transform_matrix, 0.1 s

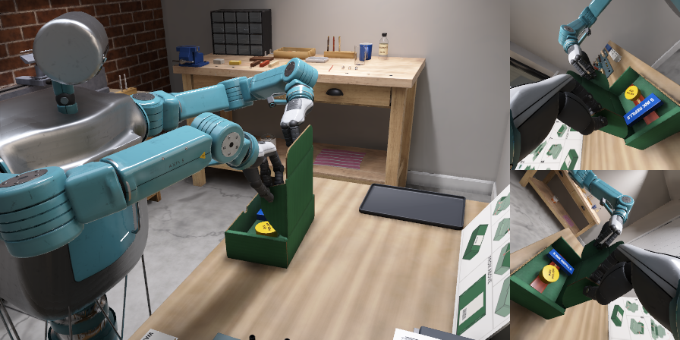R 522 101 168, 22 27 -94, -3 96 28, 0, tips 15 28 123, 19 41 122, 5 44 123. L 509 270 168, 26 -24 -94, -14 95 -28, 0, tips 15 -26 123, 21 -39 121, 5 -43 123. Base. Camera 860 -633 563, -42 82 -40, 90 44 -4
right matrix: -0.975 -0.028 0.221 0.522 0.035 0.961 0.275 0.101 -0.221 0.275 -0.936 0.168; gripper: 0.000; thumb: 0.015 0.028 0.123; index: 0.019 0.041 0.122; middle: 0.005 0.044 0.123
left matrix: -0.955 -0.140 0.263 0.509 -0.204 0.950 -0.237 0.270 -0.217 -0.280 -0.935 0.168; gripper: 0.000; thumb: 0.015 -0.026 0.123; index: 0.021 -0.039 0.121; middle: 0.005 -0.043 0.123
base: 0.000 0.000 0.000

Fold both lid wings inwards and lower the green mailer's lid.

right matrix: -0.975 -0.030 0.220 0.522 0.033 0.960 0.278 0.101 -0.220 0.278 -0.935 0.168; thumb: 0.016 0.043 0.119; index: 0.019 0.034 0.119; middle: 0.004 0.041 0.122
left matrix: -0.955 -0.135 0.264 0.509 -0.200 0.950 -0.240 0.269 -0.218 -0.282 -0.934 0.169; thumb: 0.017 -0.044 0.119; index: 0.019 -0.035 0.119; middle: 0.005 -0.041 0.122
